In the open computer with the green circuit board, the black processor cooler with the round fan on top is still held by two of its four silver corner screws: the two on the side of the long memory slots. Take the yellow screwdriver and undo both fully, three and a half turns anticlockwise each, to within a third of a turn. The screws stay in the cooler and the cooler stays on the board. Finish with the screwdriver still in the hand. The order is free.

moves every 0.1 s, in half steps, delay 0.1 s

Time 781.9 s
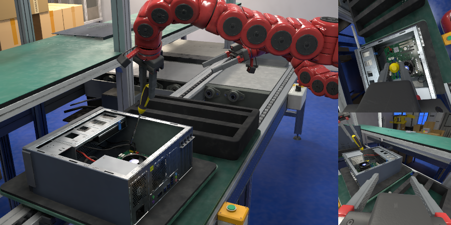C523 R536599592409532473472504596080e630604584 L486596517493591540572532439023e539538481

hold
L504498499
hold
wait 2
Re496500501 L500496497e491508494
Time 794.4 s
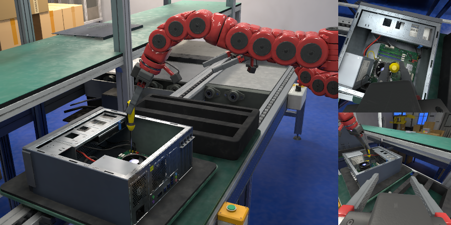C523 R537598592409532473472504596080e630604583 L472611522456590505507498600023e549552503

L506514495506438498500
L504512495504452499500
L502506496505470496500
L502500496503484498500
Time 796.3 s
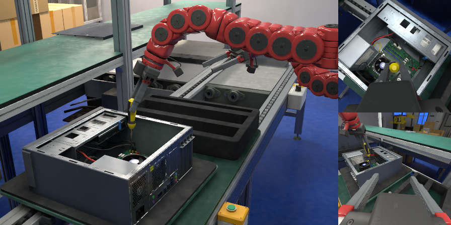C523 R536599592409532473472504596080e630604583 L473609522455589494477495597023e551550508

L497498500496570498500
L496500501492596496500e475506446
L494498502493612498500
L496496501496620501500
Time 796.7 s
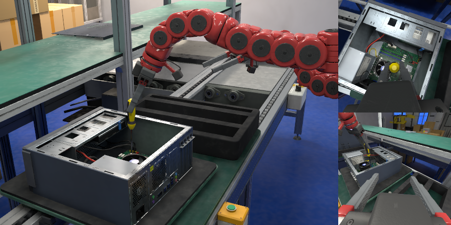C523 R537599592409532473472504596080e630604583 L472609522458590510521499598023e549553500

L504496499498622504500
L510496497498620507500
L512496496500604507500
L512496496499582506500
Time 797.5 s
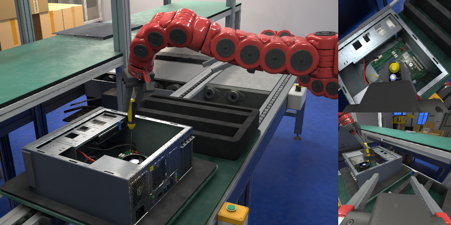C523 R536599592409532473472504596080e630604584 L473609522477589538589503546023e537551483

L503502498
L503506498
L502510499
L502512499
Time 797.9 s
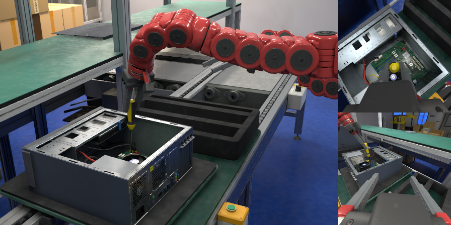C523 R536599592409532473472504596080e630604583 L473610522477590538589503546023e537552483

L502512499
L504514499500498500500
L504514499502488499500
L502514499502474499500
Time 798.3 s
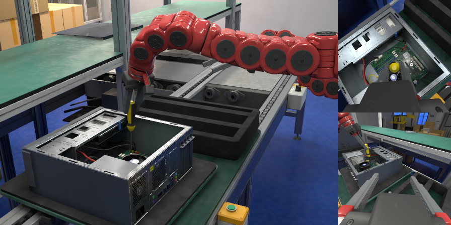C523 R537598592409532473472504596080e630604583 L473611522476589538588504547023e537553483

L498514501502454496500
L494514502502436493500
L492514503502426493500
L494514502502420493500
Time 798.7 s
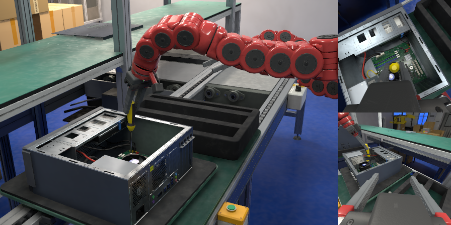C523 R537598592409532473472504596080e630604584 L472611522467589531571502571023e542556488

L497514500502418493500
L499514498504418495500
L502514496505418496500
L506514495506418498500
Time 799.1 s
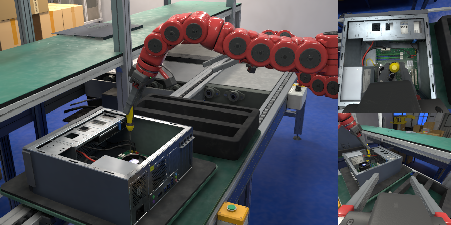C523 R537598592409532473472504596080e630604584 L471611522458589515534500594023e547554498

L508514494506418498500
L508514494507420500500
L506514495506432498500
L505512494506446498500
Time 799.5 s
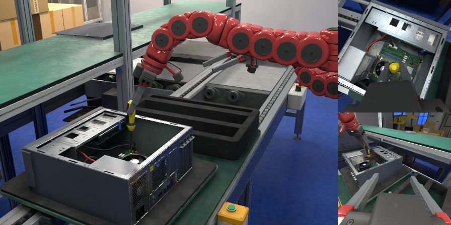C523 R537598592409532473472504596080e630604584 L472611522454589498492497600023e551553506

L504506495505466496500
L504498495
L502492496503492498500
L502488496501496502500
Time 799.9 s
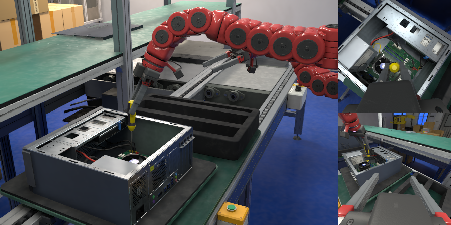C523 R536599592409532473472504596080e630604584 L473611521455589493477496597023e550550508

L502486496
L505486496
hold
hold
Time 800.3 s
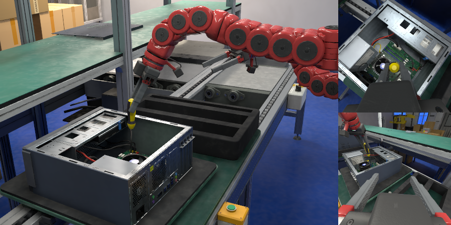C523 R537599592409532473472504596080e630604583 L473609521454588493476495597023e551551508

L502500496
hold
L500498497500510500500
L502498499499528498500
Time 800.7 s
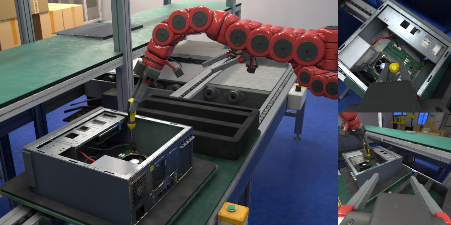C523 R536599592409532473472504596080e630604583 L472609521454588493477496597023e551551508

L500500500496558498500
L496500501495586496500e482512444
L494498502493608498500
L494494502496620501500
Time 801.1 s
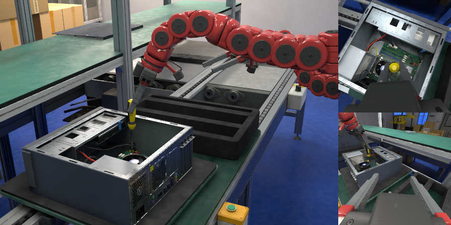C523 R537599592409532473472504596080e630604583 L472610522456589508515499599023e550554501

L503496500497624502500
L508496497498626507500
L512496496499616508500
L510496497499598506500
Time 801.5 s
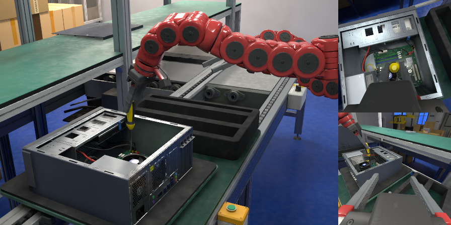C523 R536599592409532473472504596080e630604583 L472610522468589532574502567023e542556487

L508496497501570504500
L503494498500540503500
hold
hold
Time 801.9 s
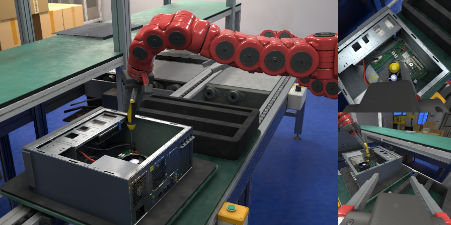C523 R536599592409532473472504596080e630604583 L473610522478589540591504542023e536552481

L504498499
L502504499
L502508499
L502510499
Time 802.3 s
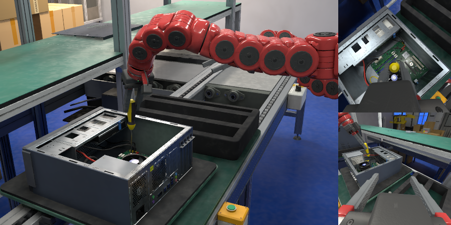C523 R536599592409532473472504596080e630604583 L473610522478589540591504542023e536552481

L503512498
L503514498
L502514499502494499500
L502516499502484499500
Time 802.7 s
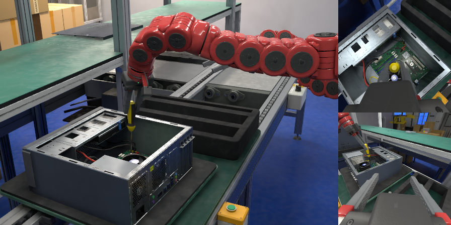C523 R537598592409532473472504596080e630604583 L473611522477589540591504542023e536554481

L498514501500466497500
L497516502501448494500
L494516502502434493500
L496516501502428493500
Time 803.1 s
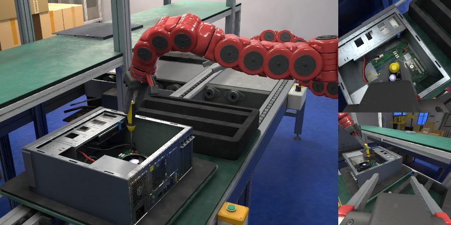C523 R537598592409532473472504596080e630604584 L472611522470589535579503561023e540557485

L496516501502426493500e535496558
L496516501502424493500
L497516500502424493500
L500516497504424495500
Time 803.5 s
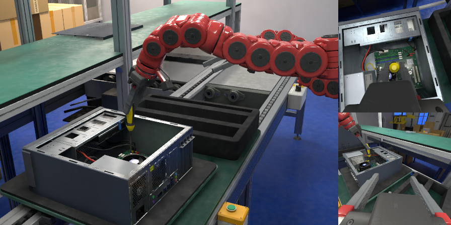C523 R537598592409532473472504596080e630604583 L471611522460589522548500588023e546556494

L505516496505424496500
L508516494506424498500
L508516494506424498500
L508516494506424498500
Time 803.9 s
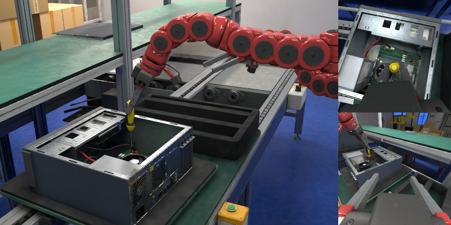C523 R537598592409532473472504596080e630604583 L472611522453588506509498600023e551554503

L506516495506432498500
L505516496506442498500
L504512495506458498500
L504504495505476496500
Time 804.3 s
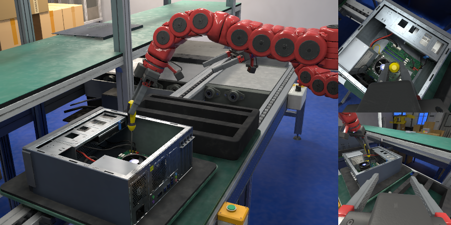C523 R537598592409532473472504596080e630604583 L472611521453588491476497597023e551551509

L502496496
L502490496503496500500
L503488498
L505486496
